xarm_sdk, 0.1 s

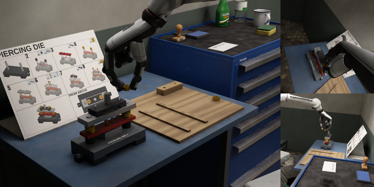R 455 415 210, -1 -3 -100, 63 77 -3, 17, tips 22 46 176, 33 83 177, 9 85 178, -14 62 80, -32 60 72. Base. Camera -554 966 645, 80 -47 -38, -51 -86 -1
arm.set_servo_cartesian([455.0, 415.3, 210.3, -178.5, 0.5, 140.7])
arm.set_gripper_position(103)
arm.move_thumb(21.6, 46.0, 176.1)
arm.move_index(33.2, 83.1, 177.3)
arm.move_middle(8.6, 84.7, 177.6)
arm.move_ring(-14.0, 61.5, 79.6)
arm.move_little(-31.6, 59.9, 72.1)
base.move(0.0, 0.0, 0.0)

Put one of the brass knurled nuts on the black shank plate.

arm.set_servo_cartesian([467.0, 469.3, 211.7, -179.5, 0.3, 141.0])
arm.set_gripper_position(12)
arm.move_thumb(21.0, 54.4, 174.1)
arm.move_index(32.9, 81.1, 177.2)
arm.move_middle(8.5, 78.8, 175.0)
arm.move_ring(-14.2, 61.4, 79.8)
arm.move_little(-30.9, 59.4, 72.5)
base.move(0.2, -0.1, 0.0)
